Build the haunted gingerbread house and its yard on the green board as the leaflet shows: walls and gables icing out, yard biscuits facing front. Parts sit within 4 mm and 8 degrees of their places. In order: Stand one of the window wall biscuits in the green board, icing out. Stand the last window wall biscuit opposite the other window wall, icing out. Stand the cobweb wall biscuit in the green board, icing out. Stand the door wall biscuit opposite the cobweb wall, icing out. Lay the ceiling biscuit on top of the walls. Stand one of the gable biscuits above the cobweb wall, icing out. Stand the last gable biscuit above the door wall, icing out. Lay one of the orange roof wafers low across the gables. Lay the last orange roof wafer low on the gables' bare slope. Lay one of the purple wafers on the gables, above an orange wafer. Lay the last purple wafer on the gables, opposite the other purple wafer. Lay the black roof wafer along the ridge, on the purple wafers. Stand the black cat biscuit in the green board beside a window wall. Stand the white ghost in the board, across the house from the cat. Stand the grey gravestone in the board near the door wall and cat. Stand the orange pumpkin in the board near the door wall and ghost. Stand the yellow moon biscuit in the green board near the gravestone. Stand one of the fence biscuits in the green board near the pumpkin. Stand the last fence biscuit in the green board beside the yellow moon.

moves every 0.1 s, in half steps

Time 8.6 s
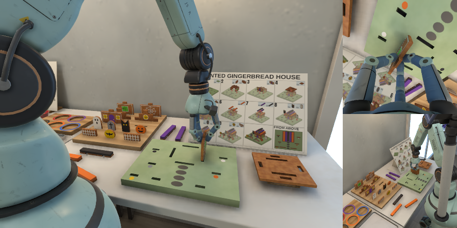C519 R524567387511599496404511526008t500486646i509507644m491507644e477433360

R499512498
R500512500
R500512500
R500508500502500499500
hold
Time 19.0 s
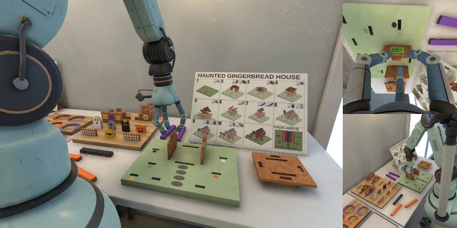C519 R497562396511599498569494572038t500472646i523512646m476514646e461427360

R470474596500454500500t500499500i502502500
R464488612499444503500m499500500
R464496612499444503500t500499500i501501500
R465500614501444502500
R464500616503442501500
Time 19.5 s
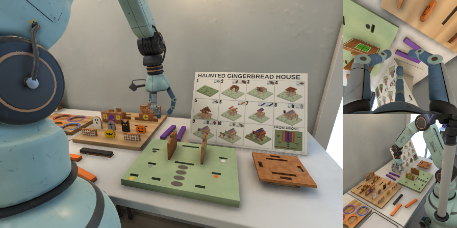C519 R488557426510599502525495597044t500470646i525515646m474515647e458432370

R465500614501444502500
R465500614501444502500
R465502614501442502500
R465500614503442501500
R465500614503444501500
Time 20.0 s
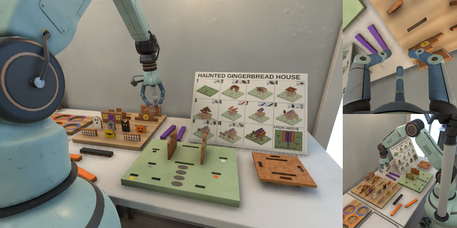C519 R478557457507600507472495596044t500470646i526515646m474515647e456444385

R463502615501442502500
R466506607501446502500
R472508595502454499500
R478512571502466499500
R487516545503476501500
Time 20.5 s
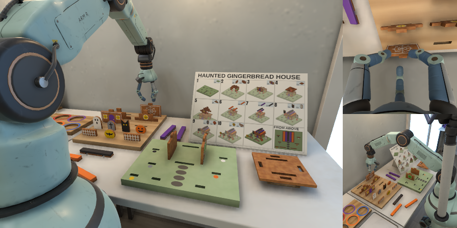C519 R470558482504600508434496575044t500470646i526515646m474515647e453462399

R494510522
hold
R500500500500500500500
hold
hold
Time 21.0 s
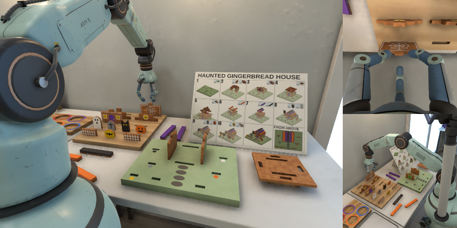C519 R469560486502600509429495570044t500470646i526515646m474515647e453466401

R502510499t500505500i495497500m506497500
R503524497502500499500t500511500i490494500m511494500
R501536497t500511500i490494500m511494500
R499540498t500511500i490494500m511494499
R500538500t500504500i496497500m505497499
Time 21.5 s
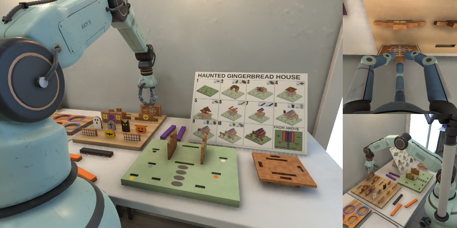C519 R469566486503599510429495570021t500482646i516509647m485509647e454468402

R500530500t500504500i496497500m504497500
R500516500t500501500i498499499m502499499
Rt500504498i494497497m506496497
Rt500506497i492496495m508495495
Ri493496496
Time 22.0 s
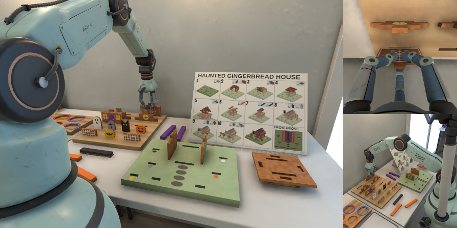C519 R469570486503599510429495570012t500485646i512506646m488507646e454470403

Rm508496496
R500500500i495499498
R500498500i495500499m508495496
R500482500i495501499
R502462499500502500500
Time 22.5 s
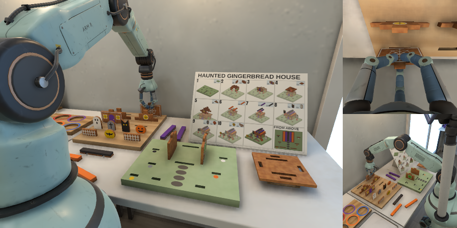C519 R469569486503599510429495570009t500487645i510504645m488507646e454469403

R507442490500512500500
R514430477500528500500
R529432450498554501500
R540448432498576501500i495501498m508494496
R547466423499588498500
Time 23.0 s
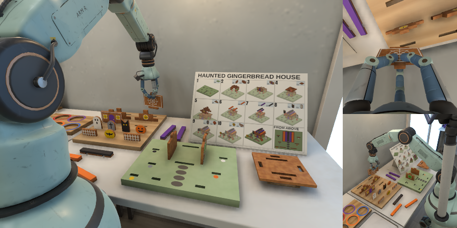C519 R475553476505600508460495591009t500487645i510504645m488507646e455455394

R548480420497592499500
R549486422498592501500i495498498m508496496
R547486423498590501500
R547486423498588501500
R546488421498590501500i495500498
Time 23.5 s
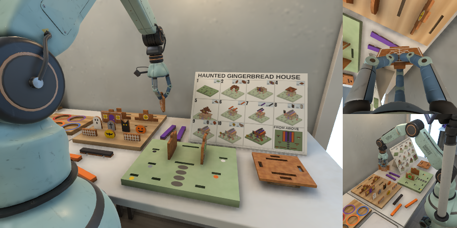C519 R488549454509600501542495590008t500488645i510503645m488507646e459443383

R547488423497590499500m508495496
R547488423497590499500
R549488422500592500500
R547488423500590500500
R549486422498590501500
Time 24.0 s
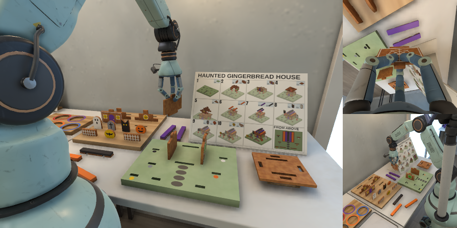C519 R500546433506600495596496528008t500488645i510503645m488507646e463435373

R548486420498592501500
R547490423499590498500
R547496423499588498500i495501498
R547518423500588500500
R541544430500580500500
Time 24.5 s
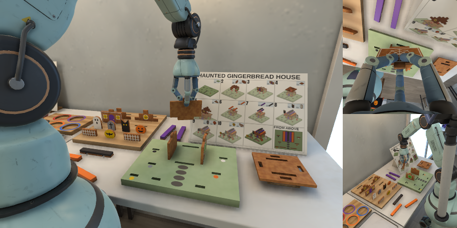C519 R513545411499600493585497447008t500488645i509503645m488507646e469431363

R526572456498552501500
R511586480497522499500
R502576495499504498500
R500554500
R500528500
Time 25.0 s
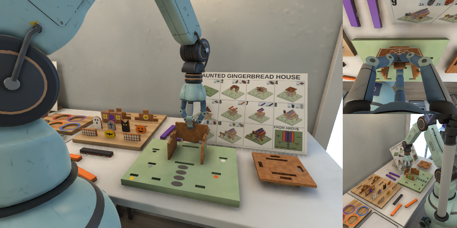C519 R517564405497600493569497428008t500488645i509504645m488507646e477438368

R500508500500500500500
Ri494501498
hold
hold
R498500496499500498500m508494496
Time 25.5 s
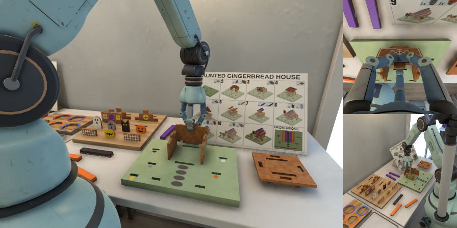C519 R517565405497600493569497428008t500488645i509504645m488507646e477439369

R498502495497500499500
R498504495496500500500i496499498m508496496
R498504495
R498502496497502499500
R498502496
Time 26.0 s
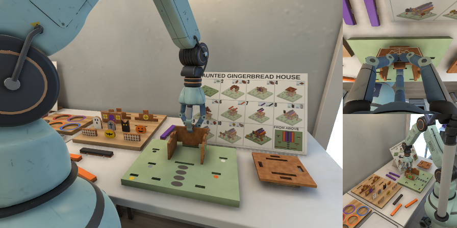C519 R516566404498600490569495428008t500488645i509503645m488507646e477439369

R499506498i495500498
R500508500
R500510500
R500510500
R500512500
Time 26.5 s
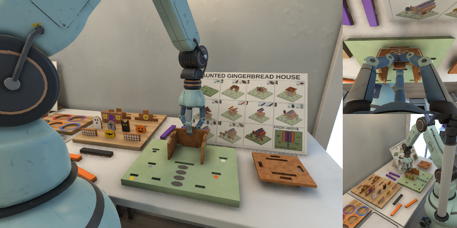C519 R516568403498599490569494427008t500488645i509503645m488507646e478440370

R500512500
R500508500
hold
Rm507495496
hold
Rt500502499i496500498m506496497
R500502500t500501499i499500499m502499499
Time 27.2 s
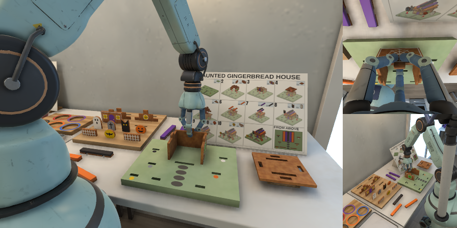C519 R516570403498599490569494427008t500488645i509503644m488506646e478441371

Rt500499500i501501500m499501500
Rt500497500i503502500m497502500
R500498500t500495501i505503501m496503500
R500484500t500483501i516510501m486508499
R498466501500498500500t500486501i514510502m488507500
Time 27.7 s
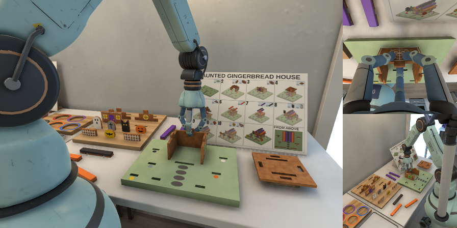C519 R516569404498599490569494427022t500481646i515507645m483510646e478440370

R488454507500492500500t500490501m491505500
R474450516500484500500
R449460533503466501500
R428474549503452503500t500499500
R414484557503444503500
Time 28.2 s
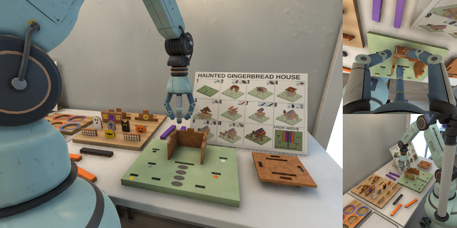C519 R503558412500600492587496450044t500470646i526514646m474515646e469434368

R408494560504440505500
R410498559504438505500
R412500558504440505500
R411500561502440505500
R413500560502442505500
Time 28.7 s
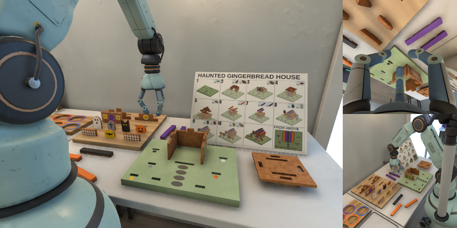C519 R479557429501600494600499505044t500470646i526514646m474515646e458434373

R411500561503440507500
R410500559501440508500
R412500558501442506500
R413500560501442506500
R411502561501440506500
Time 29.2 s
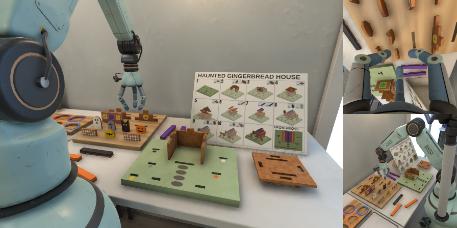C519 R457557443499600495585504553044t500470646i526514646m474515646e449438381

R411502561501440506500
R411500561499440507500
R414502557499442507500
R419504555498446505500
R428508549498452505500
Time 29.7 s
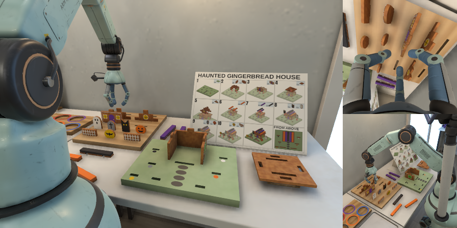C519 R433557459498600492544508589044t500470646i526514646m474515646e438448391

R446514537499464503500
R464516522499476503500
R482510510501488502500
R495504504
hold
hold
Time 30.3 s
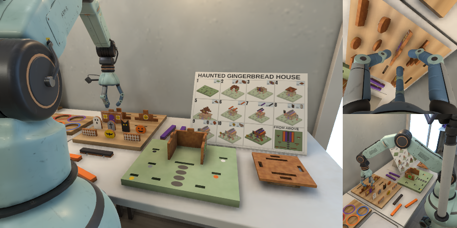C519 R425560465498600491525509596044t500470646i526514646m474515646e434455396

R500510500t500505500i495498500m505497500
R500524500t500512500i490495500m510494500
R500536500i490494500m510494500
R501540502t500512500i490494500m510494500
R502538499t500502499i497498499m503499499
